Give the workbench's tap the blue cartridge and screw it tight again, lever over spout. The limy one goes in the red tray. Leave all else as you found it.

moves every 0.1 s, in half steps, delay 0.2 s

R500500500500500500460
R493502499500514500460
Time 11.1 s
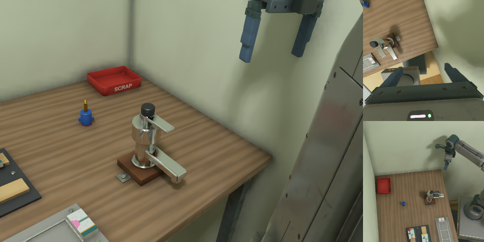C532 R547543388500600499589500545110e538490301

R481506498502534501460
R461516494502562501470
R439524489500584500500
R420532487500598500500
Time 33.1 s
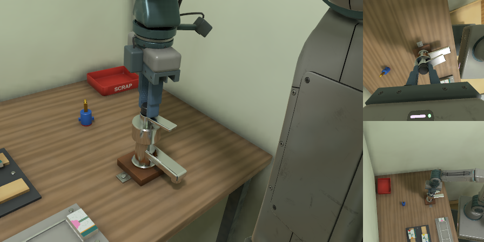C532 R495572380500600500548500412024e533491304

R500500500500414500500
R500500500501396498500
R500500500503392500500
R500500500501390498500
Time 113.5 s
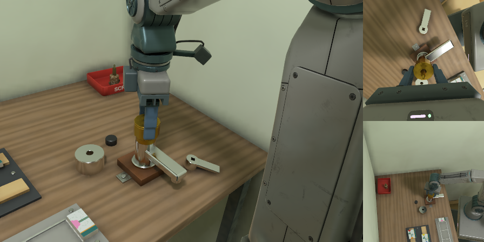C532 R495582380501600499504499400048e531491307

R499500502502570501500
R499500502502530501500
hold
hold
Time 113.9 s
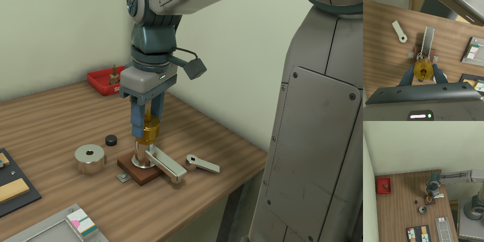C532 R495582380500600499446499416048e531491307

R500500500502486501510
R500500500502470501509
R500500500502438501500
R500500500503410500500
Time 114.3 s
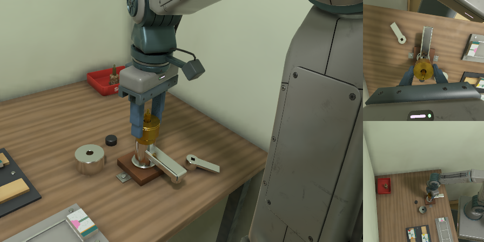C532 R495582380500600499450499414057e532491307

R500500500503392500500
R500500500501388498500
R500500500500388500500
R500500500500390500500
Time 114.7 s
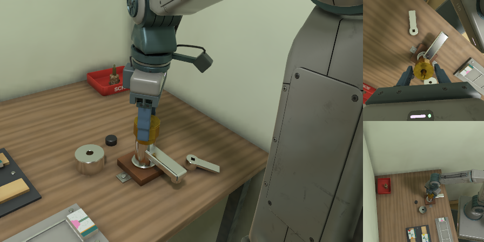C532 R495582380500600500510500401057e532491307

R500500500500390500500
R500500500501388498500
R500500500501388498500
R500500500501390498500
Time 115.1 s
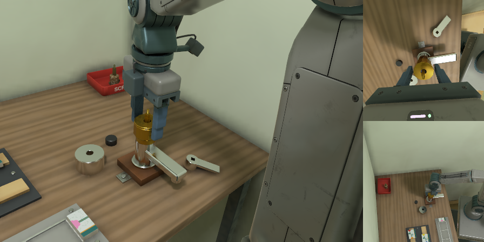C532 R495582380500600500577500436057e532491307

R500500500501390498500
R500500500500388500500
R500500500498388499500
R502500501501390498500
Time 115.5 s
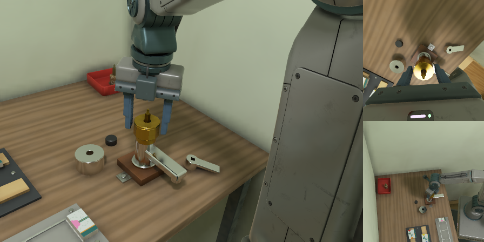C532 R495583380500600501600500509057e532491307

R500500500501390498500
R501498498501388498500
R500500500501388498500
R500500500500388500500
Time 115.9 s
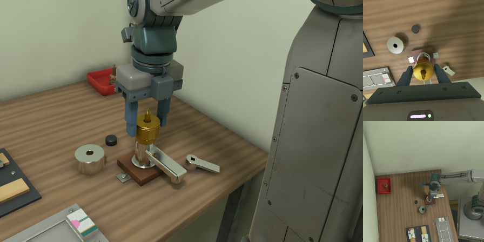C532 R495582380500600500565500576057e532491307

R500500500500390500500
R502500501501390498500
R502500501501390498500
R500500500501388498500
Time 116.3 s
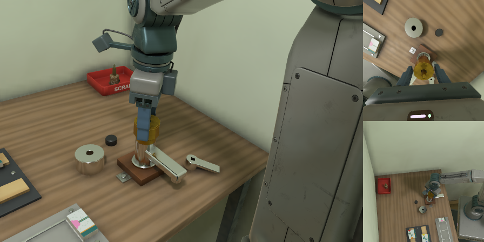C532 R495582380500600500493500600057e532491307

R500500500500388500500
R500500500500388500500
R500500500501390498500
R500500500501394498500
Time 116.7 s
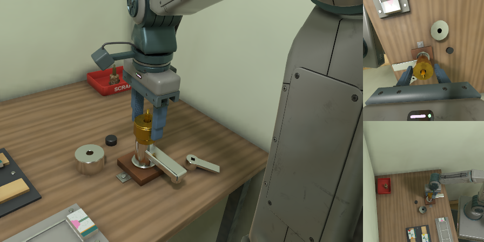C532 R495582380500600500424500565057e532491307

R500500500500420500500
R500500500500452500460
R500500500500486500460
R500498500500512500460
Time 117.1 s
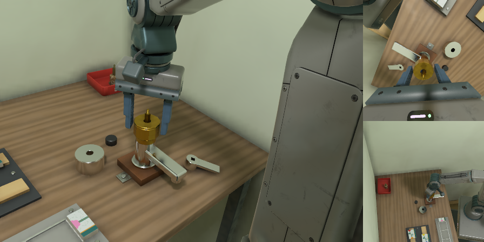C532 R495582380500600500400500507057e532491307

R500498500500552500490
R500498500500590500490
R500498500499610502490
R500498500499614502500
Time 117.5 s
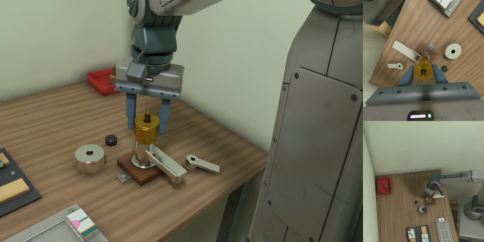C532 R495583380500600500403500526048e532491307

R500498500499614502500
R499498502500616503500
R497498500500616503500
R497498500500614503500
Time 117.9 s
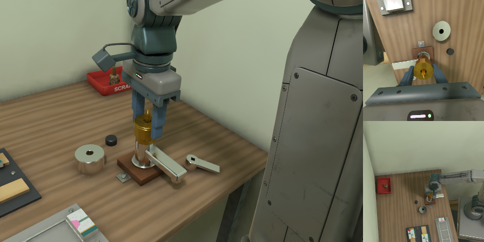C532 R495583380501600500451500587048e532491307

R499498502500614503500
R499498502500614503500
R499498502500616503500
R499498502500616503500
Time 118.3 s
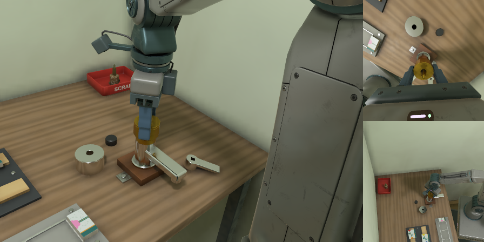C532 R495583380501600500529500596048e532491307

R499498502500614503500
R499498502500614503500
R499498502500614503500
R499498502500616503500
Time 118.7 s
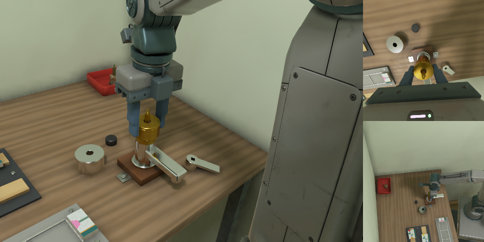C532 R495583380501600499589499546048e532491307

R499498502502616501500
R499498502503614503500
R499500502503614503500
R500500503502614501500
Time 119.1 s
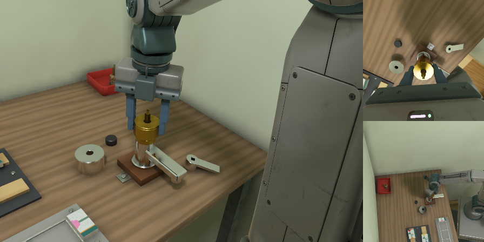C532 R495583380501600499595499467048e531491307

R500500503502616501500
R500500503502616501500
R500500503502614501500
R500500503502614501500
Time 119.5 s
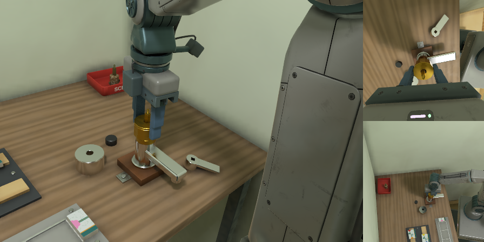C532 R495583380501600499542499409048e531491307

R502500501502614501500
R500500500502608501500
R500498500502570501500
R500498500502530501500
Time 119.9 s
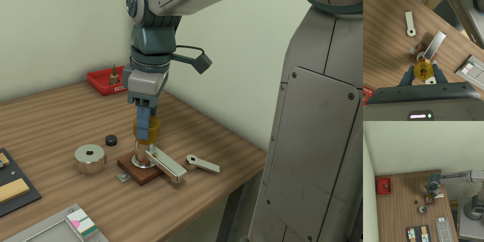C532 R495583380500600499465499406048e531491307

hold
hold
hold
hold
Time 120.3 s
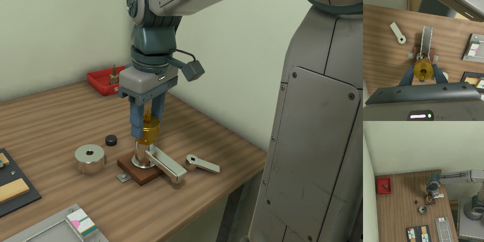C532 R495583380500600499445499417048e531491307

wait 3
R500496500502488501510
R500496500502470501509
R500498500503438500500
R500502500501410498500
R500502500500394500500
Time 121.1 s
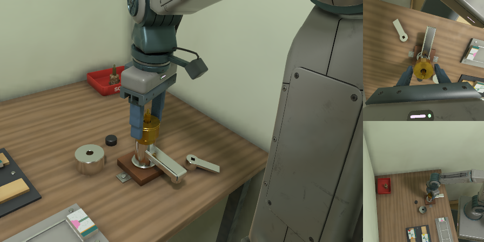C532 R495582380500600500464500407057e532491307

R500500500500390500500
R500500500500388500500
R501500498501388498500
R500500500501388498500
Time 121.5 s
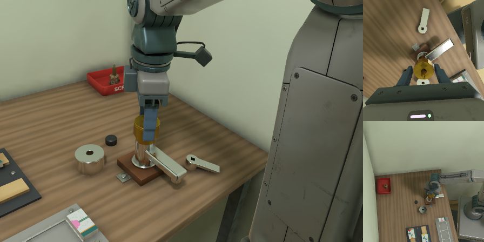C532 R495582380500600500538500408057e532491307

R500500500500390500500
R500500500500390500500
R502500501500388500500
R502498501501388498500
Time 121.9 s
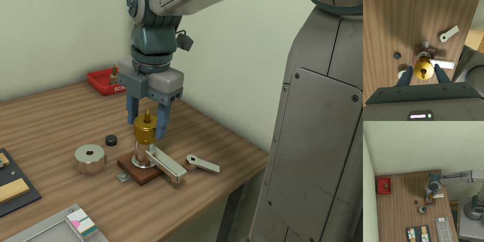C532 R495583380500600500592500461057e532491307

R500500500501390498500
R500500500501390498500
R500500500500388500500
R500500500500388500500
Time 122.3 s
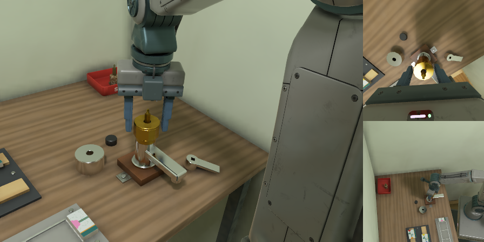C532 R495583380500600500593500537057e532491307

R500500500501390498500
R500500500501390498500
R500500500501388498500
R500500500500388500500
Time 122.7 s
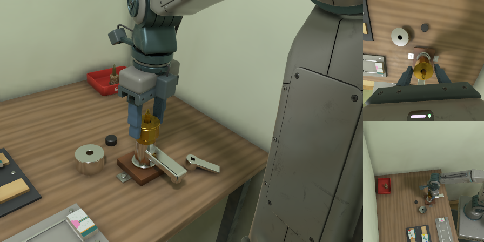C532 R495582380500600500540500592057e532491307

R500500500501388498500
R500500500501390498500
R500500500501390498500
R501498498500390500500
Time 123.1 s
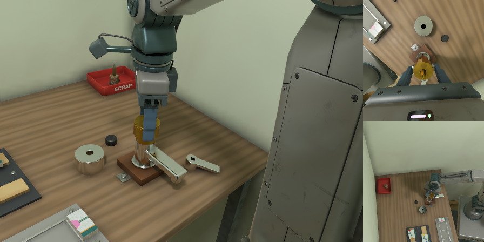C532 R495583380500600500464500593057e532491307

R500500500500388500500
R500500500500388500500
R500500500501394498500
R500500500501420498500
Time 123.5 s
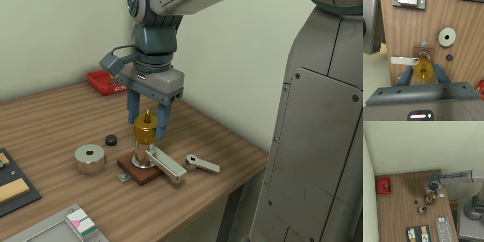C532 R495583380500600500409500541057e532491307

R500500500500452500460
R500500500500484500460
R500500500500512500460
R500500500500552500490
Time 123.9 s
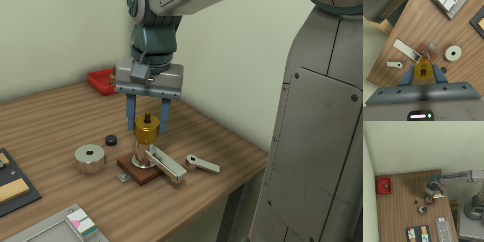C532 R495583380500600500400500503048e532491307

R500500500499590502490
R500500500499610502490
R500500500499614502500
R500500500500616503500
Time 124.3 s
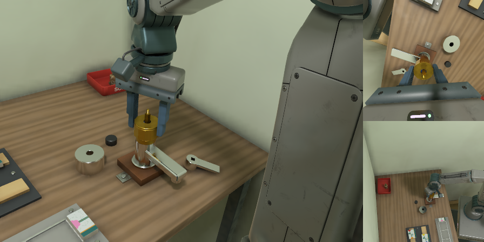C532 R495583380500600500415500553048e532491307

R500500500500616503500
R500500500500614503500
R500500500500614503500
R500500500500616503500
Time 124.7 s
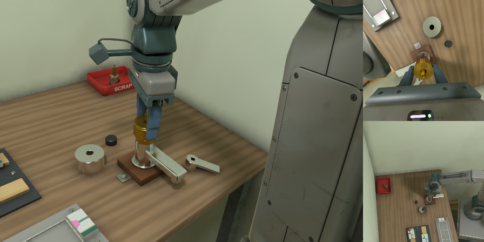C532 R495583380500600500479500598048e532491307

R500500500500616500500
R500500500499614502500
R500500500499614502500
R500500500499614502500
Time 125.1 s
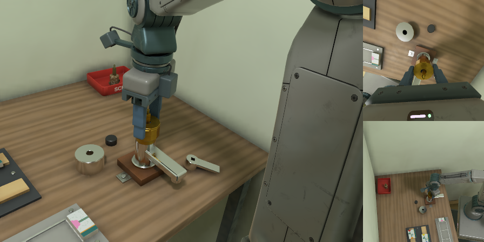C532 R495583380500600500556500583048e532491307

R500500500499616502500
R500500500500616503500
R500500500500614503500
R500500500500614503500
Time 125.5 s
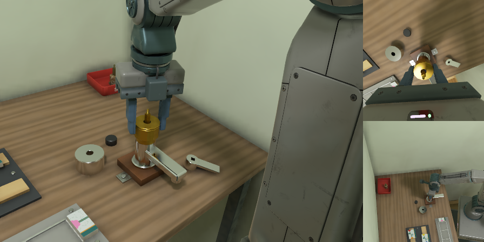C532 R495583380501600500599499517048e532491307

R500500500500614503500
R500500500500616503500
R500500500500616503500
R500500500502614504500
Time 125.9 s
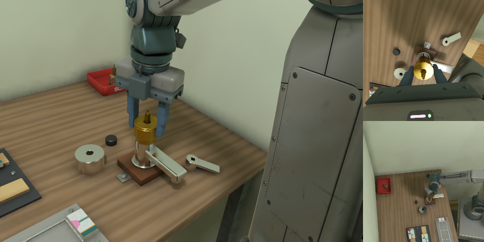C532 R495583380501600500581499441048e531491307

R500500500502614504500
R500500500502614504500
R500500500502616501500
R500500500502616501500
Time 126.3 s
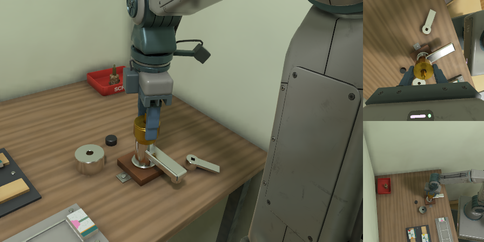C532 R495583380500600499514499401048e532491307

R500500500502608501500
R500500500502570501500
hold
hold
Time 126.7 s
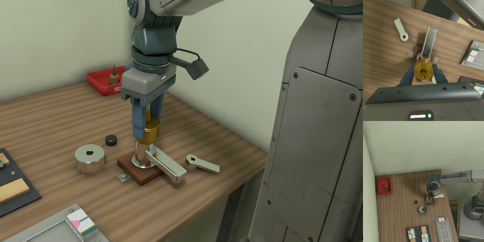C532 R495583380500600500447500415048e532491307

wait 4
R499502502
hold
hold
R499502502500488500510
R499502502500472500509
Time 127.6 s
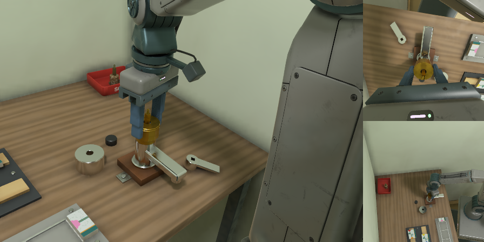C532 R495583380500600500445500416048e532491307

R500500500501436498500
R500498500503404500500
R500500500502386501500
R500502500500384500500
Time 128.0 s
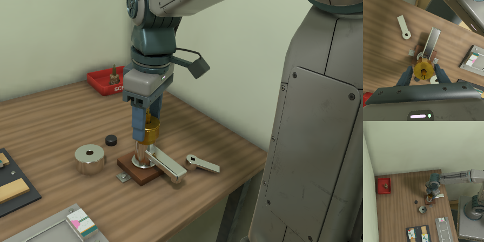C532 R495583380500600500483500401057e532491307

R500500500501382498500
R500498500501382498500
R500500500501382498500
R500500500498382499500
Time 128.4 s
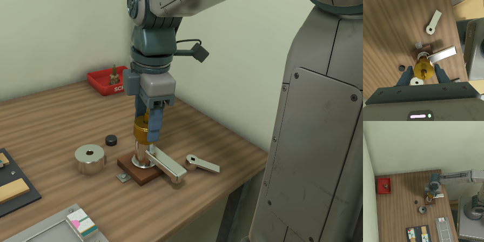C532 R495583380500600501561501421057e532491307

R501500498498382499500
R500500500501382498500
R500500500501382498500
R500500500501382498500
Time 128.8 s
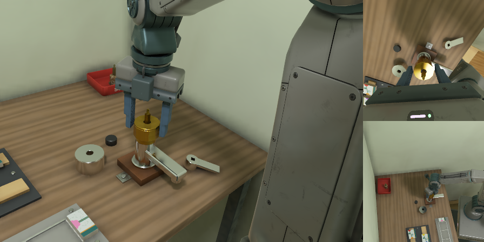C532 R495583380500600500600500491057e532491307

R502500501500382500500
R500500500500382500500
R500500500500382500500
R500500500501382498500
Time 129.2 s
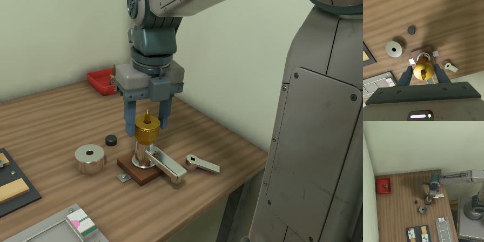C532 R495583380500600500574500567057e532491307

R502500501501382498500
R500500500501382498500
R500500500501382498500
R500500500500382500500
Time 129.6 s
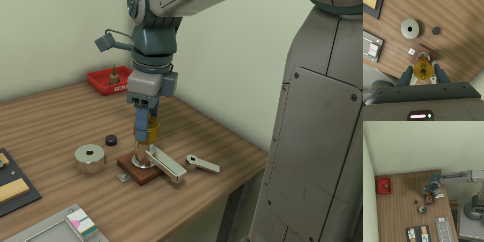C532 R495583380500600500501500600057e532491307

R500500500500382500500
R500500500501388498500
R500500500501416498500
R500500500500450500460
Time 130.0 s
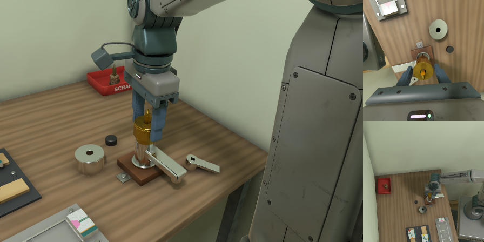C532 R495583380500600500428500569057e532491307

R500500500500484500460
R500500500502512501460
R500500500502554501490
R500500500502590501490
